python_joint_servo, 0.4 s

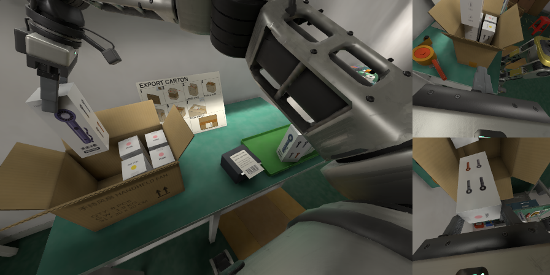R joints 113 -2 -100 52 -45 70 141, 505 142 376, -1 54 -84, -100 -1 0, 73. L joints 68 77 -62 71 -42 96 -89, 424 396 275, 4 -82 -58, -100 -5 0, 0. Torso joints 425. Base. Head -26 44. Camera 114 -35 522, 65 -31 -70, -43 -90 0
right.servo_j([1.977, -0.040, -1.738, 0.910, -0.787, 1.226, 2.454])
right.gripper.move(0.073)
left.servo_j([1.184, 1.340, -1.076, 1.235, -0.730, 1.683, -1.550])
left.gripper.move(0.000)
torso.move(0.425)
base.move(0.000, 0.000, 0.000)
head.move(-0.446, 0.768)

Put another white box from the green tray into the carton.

right.servo_j([1.909, -0.020, -1.773, 0.992, -0.824, 1.128, 2.451])
right.gripper.move(0.072)
left.servo_j([1.183, 1.342, -1.076, 1.237, -0.729, 1.682, -1.550])
